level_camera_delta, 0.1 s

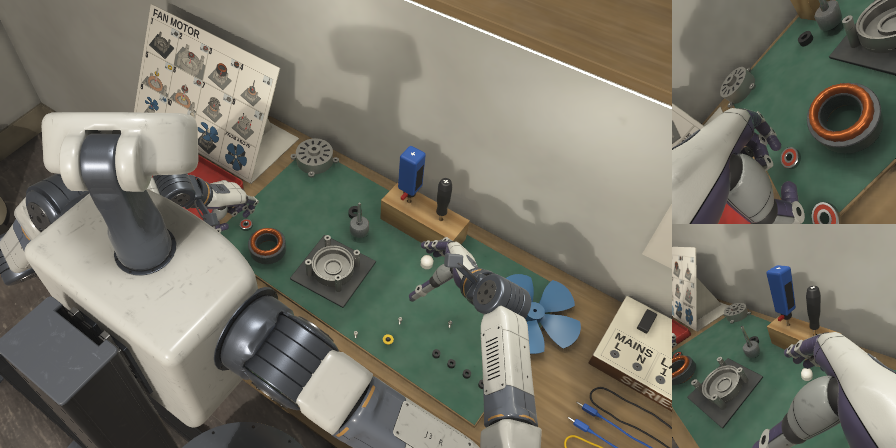R 137 1102 716, -67 71 21, 29 0 96, 96, tips 15 -12 123, 21 106 124, 4 106 125, -13 107 122, -28 104 102. L -259 1234 938, 0 100 0, -79 0 -61, 24, tips 16 -20 107, 16 -74 108, 6 -43 74, -10 -40 66, -21 -39 59. Base. Camera 2085, -2 80 60, 100 2 0

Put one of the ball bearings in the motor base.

R500500500t500500500i500500500m500500500r500500500l500500500 L501500500500499500501t500500500i500500500m500500500r500500500l500500500 B500500500
